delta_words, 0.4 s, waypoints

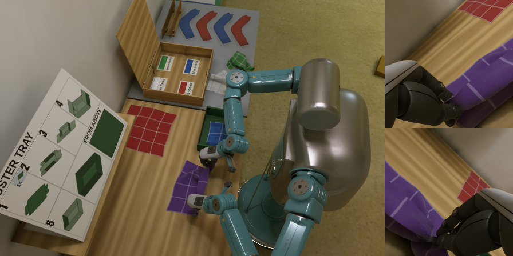R 67 1144 515, 5 100 -1, -96 5 26, 0, tips 16 46 123, 22 55 126, 4 48 123. L 21 1158 337, 7 100 6, 97 -5 -26, 0, tips 17 -47 124, 21 -55 127, 5 -40 122. Base. Camera 1256, 0 85 52, 100 0 0

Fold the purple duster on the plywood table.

R right 4 down 7 near 1 tipright 1t502522489i497480491m500495497 L right 4 down 7 near 1 tipright 1 open 1t501474487i497525489m500503497 B500500500
